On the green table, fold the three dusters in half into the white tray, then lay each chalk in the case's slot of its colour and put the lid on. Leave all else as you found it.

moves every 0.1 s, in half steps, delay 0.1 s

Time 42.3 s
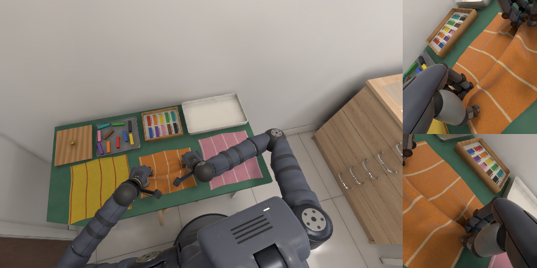C561 R492727329500600500454500589001t515538624i521555625m504554625r487549622l472551610e577683343 L449726314500600501489501401015t515468624i521437627m504439625r487438622l472436609e398697227

Lt500499500i499506499m500501500r500505500l501505500
L498510494t501491497i499512496m500503499r500503500l501503500
L498508494t500501501i500506498m500502500r500498500l500498500
Lt500496499i500511497r500501500l500501500
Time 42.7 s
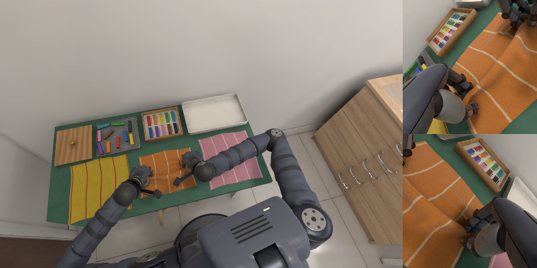C561 R492727329500600500454500589001t515538624i521555625m504553625r487549622l472551610e577683343 L449726314500600500489500401006t516460623i521439626m504441625r487445622l473444609e398697227

Lt501487495i499514496m500503499r500502500l500501500
Lt503474488i499520493m500507497l500503500
Lt503479490i499517493r500502500
Lt502483492i498516494m500504499r500502500l500502500
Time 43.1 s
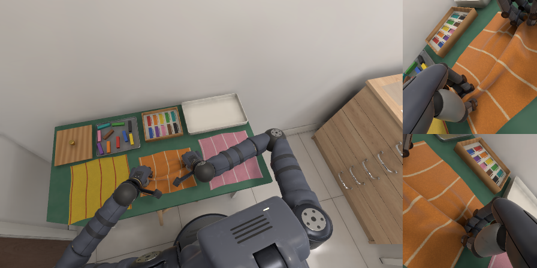C561 R492727329500600500454500589001t515538624i521555625m504553625r487549622l472551610e577683343 L448727313500600500489500401000t516456622i523443626m504445623r487447622l472445609e398697227

Lt501487494i497514495m500502499l500502500
Lt501491497i498512496m500501500
L497506499t501494498i499511497r500501500
Lt500497499i499509497m500500501
Lt500499500i499508498r500501500l500501500
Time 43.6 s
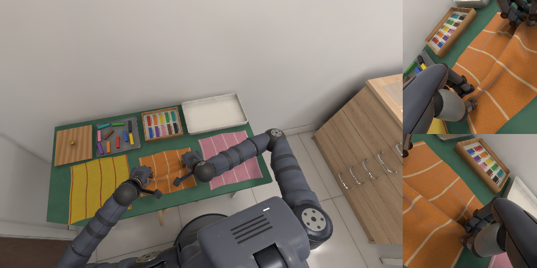C561 R492727329500600500454500589001t515538624i521555625m504553625r487549622l472551610e577683343 L449727313500600500489500401000t516457622i521443626m504445624r487449622l472447609e398697227

L497506497t500500501i500506498
R503508497 L497504497t500501500m500499500
R503502497 L497500499t500501500r500501500l500501500
R501494497 L498494501t500501500
R501486497 L497486503i499504499
R501478497 L498478505
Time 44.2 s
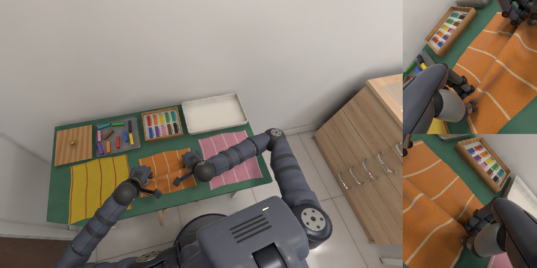C561 R492726329501600499454501589001t515538624i521555625m504554625r487549622l472551610e577682343 L448726313500600499489499401000t515460624i522446625m504444625r487450622l472449609e398697227

R501476497 L499474504t501500500
R500476500 L498474507
R500476500 L498476507
R501478497 L498480505
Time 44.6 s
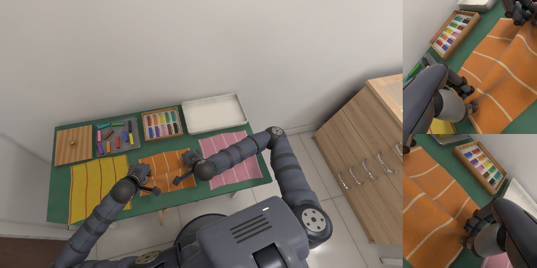C561 R492721329501600499454501589001t515538624i521555625m504554625r487549622l472551610e576680344 L448721315500600499489499401001t515461624i521447625m504444625r487451622l472449609e397697230

R501484497 L499484504
R500490500 L501492502
Li500501500
L500500500
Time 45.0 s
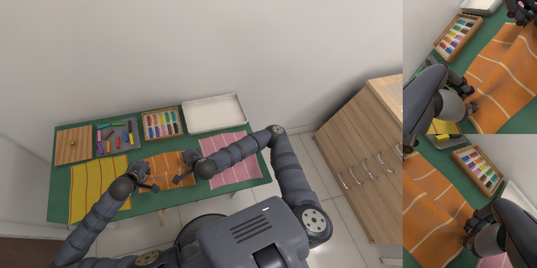C561 R493717328501600499454501589001t515538624i521555625m504554625r487549622l472551610e576678344 L448717315500600499489499401001t515462624i521447625m504444625r487451622l472449609e397696233

hold
hold
R500496500 L500496500
R500488500 L500488500
R500480500 L498480501
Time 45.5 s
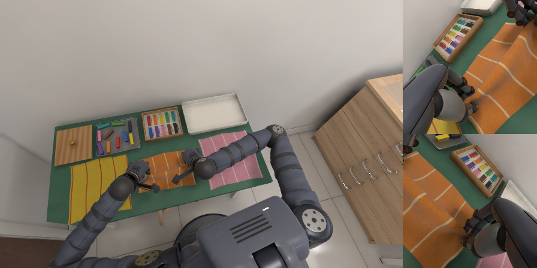C561 R492717329501600499454501589001t515538624i521555625m504554625r487549622l472551610e575677344 L448717315500600499489499401001t515462624i521447626m504444625r487451622l472449609e397696233

R500472500 L499472503
R500464500500498500500e500458506 L499464503
R501458502e500448506 L501458502
R501452502 L501452504
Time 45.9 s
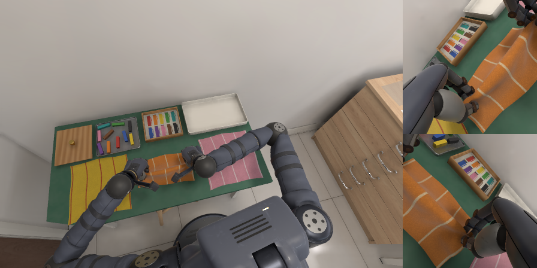C561 R492711329501600499453501589001t515538624i521555625m504554625r487549622l472551610e575672345 L447711316500600499489499401001t515462624i521447626m504444625r487451622l472449609e397695236

R501446502 L499446504
R501444504e501454502 L500444506
R504444505502498499500 L503444509502498499500
R509446514e517452500 L510448516
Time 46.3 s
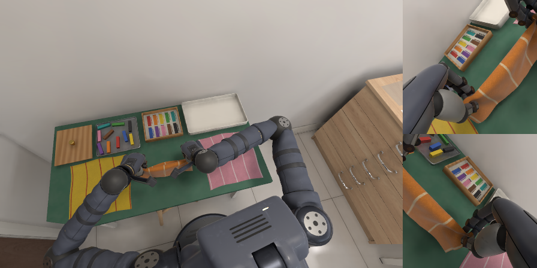C561 R493700329501600499453501588001t515538624i521555625m504553625r487549622l472551610e575662345 L447699317500600499489499401001t515462624i521447626m504444625r487451622l472449609e396692243

R519454523e532460500 L519456523
R526466533 L526466533e515486573
R533478539 L533478541e514476565
R536488543501498502500 L536488543501498502500e519482561
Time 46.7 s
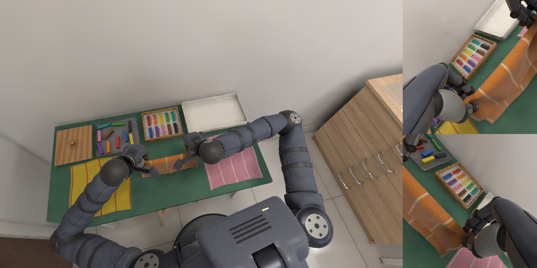C561 R496690334501600500453501588001t515538624i521555625m504553625r487549622l472551610e581654345 L451690322501600500490500401001t515462624i521447626m504444625r487451622l472449609e399689257

R538496542 L538496542e522490556
R538500542 L539500544e516482547
R536500543 L537500544e518484545
R537500544 L536500543
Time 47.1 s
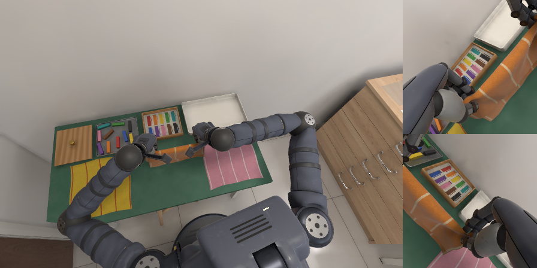C561 R504688343500600500452500588001t515538624i521555625m504553625r487549622l472551610e593656344 L459688332500600499491499400001t515462624i521447626m504444625r487451622l472449609e403685269

R539502544500498500500 L538500542
R538502542 L539500544500498500500
R538500542 L539500544
R539500544 L539500544502498499500
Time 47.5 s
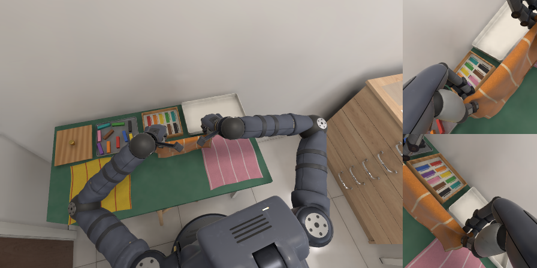C561 R513688353500600500451500587001t515538624i521555625m504553625r487549622l472551610e604658342 L468688341500600499491499400001t515462624i521447626m504444625r487451622l472449609e409684280

R539500544 L538500542
R536500543 L538500542
R536500543500498500500 L537500544
R538500542 L537502544
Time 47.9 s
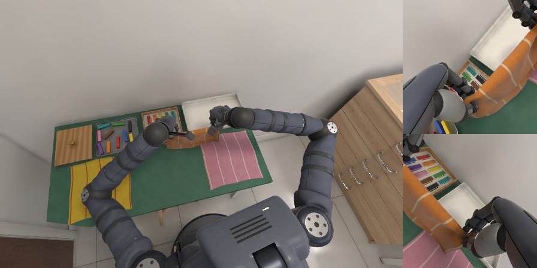C561 R521688363500600500451500587001t515538624i521555625m504553625r487549622l472551610e612659339 L476688351500600500492500400001t515462624i521447626m504444625r487451622l472449609e417683290

R539500544 L538500542500498500500
R539500544 L538500542
R538500542 L538500542
R536500543500498500500 L537500544
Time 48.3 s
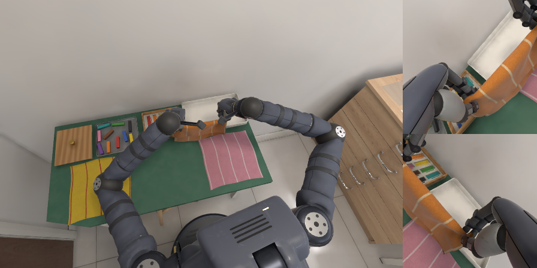C561 R530688372500600500450500587001t515538624i521555625m504553625r487549622l472551610e619660336 L485688361500600499493499400001t515462624i521447626m504444625r487451622l472449609e426682297

R537500544 L537500544502498499500
R536500543 L538500542
R538500542 L538500542
R535498539 L535500539
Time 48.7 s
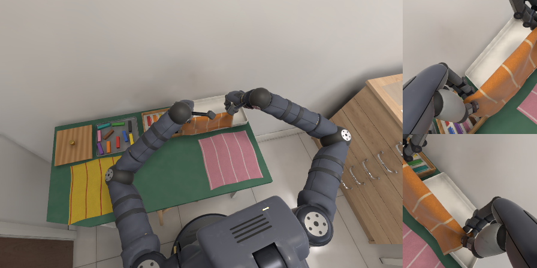C561 R538688382500600500449501586001t515538624i521555625m504553625r487549622l472551610e623661334 L493688371500600499494499400001t515462624i521447626m504444625r487451622l472449609e435679304

R531498536 L531500536
R526500531502498499500 L526500531
R522500526 L522500526502498499500
R517500519 L517500519
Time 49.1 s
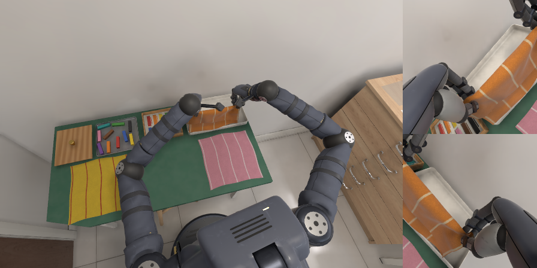C561 R545688390500600500449500586001t515538624i521555625m504553625r487549622l472551610e626662332 L500689379500600499494499400001t515462624i521447626m504444625r487451622l472449609e443677308

R513500512 L513500512
R507500508 L505498507
L501498502
L500500500
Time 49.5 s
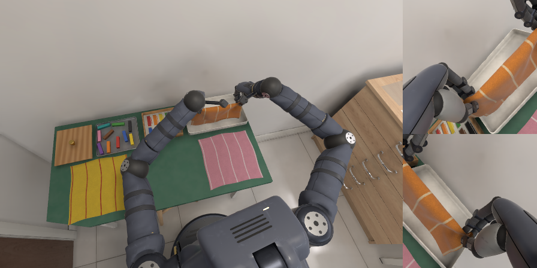C561 R548688394500600500449500586001t515538624i521555625m504553625r487549622l472551610e626662332 L503689382500600500494500400001t515462624i521447626m504444625r487451622l472449609e447676309

hold
hold
hold
hold
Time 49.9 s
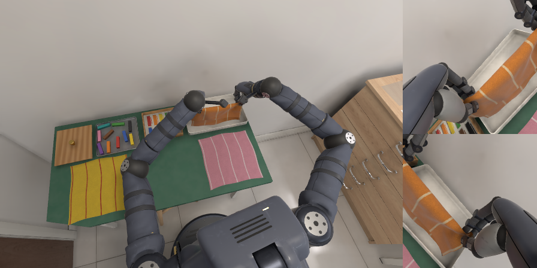C561 R548688394500600500449500586001t515538624i521555625m504553625r487549622l472551610e626662332 L503689382500600500494500400001t515462624i521447626m504444625r487451622l472449609e447676309

hold
hold
hold
hold
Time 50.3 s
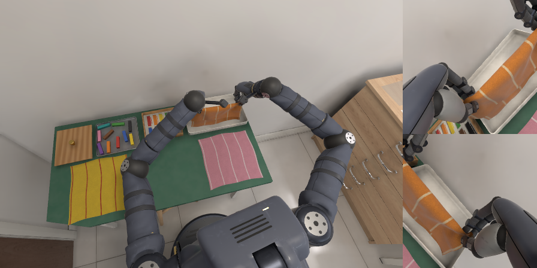C561 R548688394501600500449500586001t515538624i521555625m504553625r487549622l472551610e626662332 L503689382500600500494500400001t515462624i521447626m504444625r487451622l472449609e447676309

hold
hold
hold
hold
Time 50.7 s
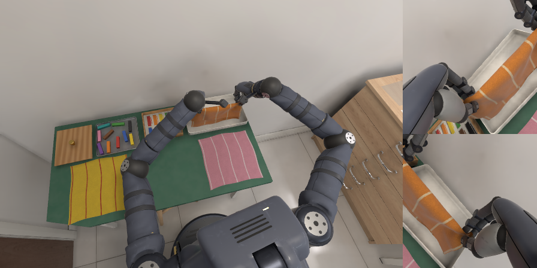C561 R548688394501600500449500586001t515538624i521555625m504553625r487549622l472551610e626662332 L503689382500600500494500400001t515462624i521447626m504444625r487451622l472449609e447676309

hold
hold
hold
hold
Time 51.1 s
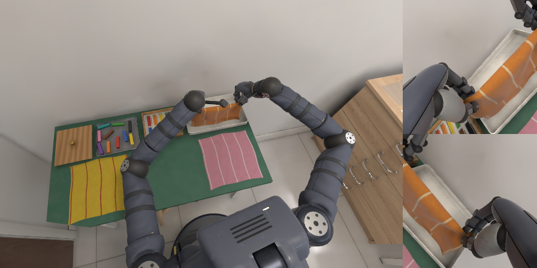C561 R548688394501600500449500586001t515538624i521555625m504553625r487549622l472551610e626662332 L503689382500600500495500400001t515462624i521447626m504444625r487451622l472449609e447676309

hold
hold
hold
hold
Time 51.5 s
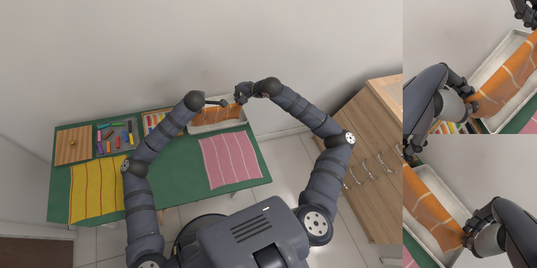C561 R548688394501600500449500586001t515538624i521555625m504553625r487549622l472551610e626662332 L503689382500600500494500400001t515462624i521447626m504444625r487451622l472449609e447676309

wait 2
R499510498 L500508500
R499520498 L500520500
R502528499 L499530498
R502532499 L501534497e492514494
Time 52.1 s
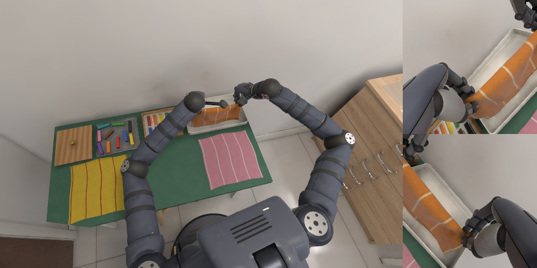C561 R548691393501600500448500586001t515538624i521555625m504553625r487549622l472551610e627663332 L503691382500600500494500400001t515462624i521447626m504444625r487451622l472449609e447677309

R499534498 L501534497
R499534498 L499532498
R500528500 L498530501
R500522500 L499524503
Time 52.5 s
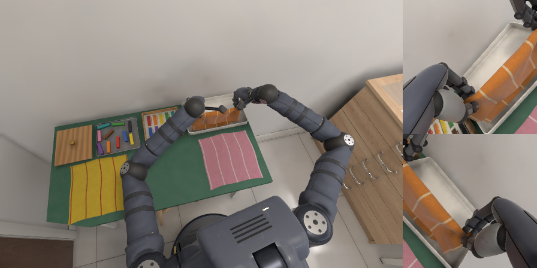C561 R548698393501600500449500586001t515538624i521555625m504553625r487549622l472551610e628666331 L503698382500600500494500400001t515462624i521447626m504444625r487451622l472449609e445681308

R499516503 L499518503
R498514505 L499516504
R498514505 L498516507
R499514504 L498516505
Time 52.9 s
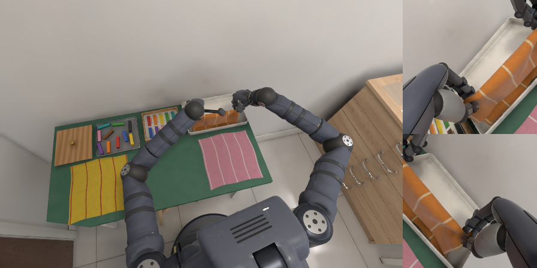C561 R548702394501600500449500586001t515538624i521555625m504553625r487549622l472551610e628667331 L503703383500600500495500400001t515462624i521447626m504444625r487451622l472449609e445683307

R499512504 L499516503
R499510503 L501516502
R500512500 L500518500
R500512500 L499518498
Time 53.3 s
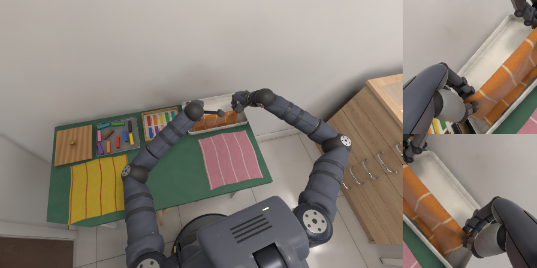C561 R548705395501600500448500586001t515538624i521555625m504553625r487549622l472551610e627668331 L502707384500600500495500400001t515462624i521447626m504444625r487451622l472449609e445685307

R500512500 L499516498
R500510500 L502514499
hold
L500502500
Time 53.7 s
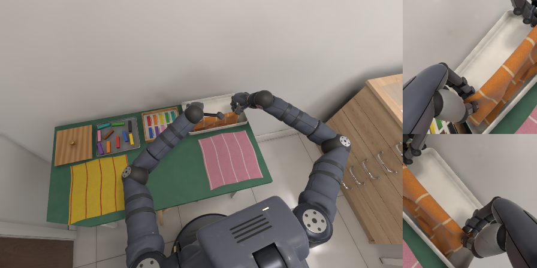C561 R548708395501600500449500586001t515538624i521555625m504553625r487549622l472551610e628670331 L502710383500600500494500400001t515462624i521447626m504444625r487451622l472449609e445687306

hold
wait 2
R499506504 L499506504
R497512510 L497512510
R496518514 L496516514
